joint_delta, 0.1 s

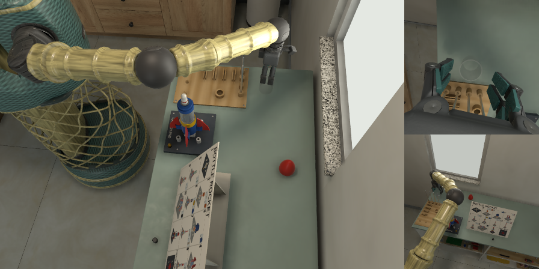R joints 112 31 49 74 -62 -70 55, 913 -269 107, -1 -1 -100, -42 -91 1, 82. Torso joints 595. Base. Camera 577 -1100 1236, 2 47 -88, 99 -16 -6

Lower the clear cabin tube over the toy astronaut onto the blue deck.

R494501499503494512504500 B500500500
